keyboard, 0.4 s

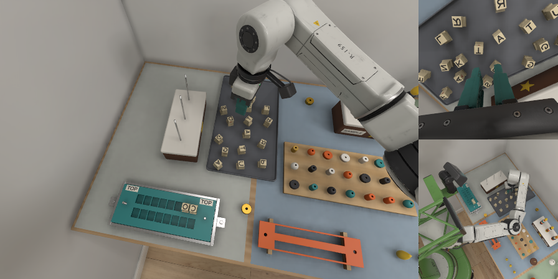R 94 450 319, 0 100 0, -49 0 -87, 21. Base. Head 11 64. Camera 1349, 0 90 43, 100 0 0

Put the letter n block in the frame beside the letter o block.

> d41 f22 w68 e4
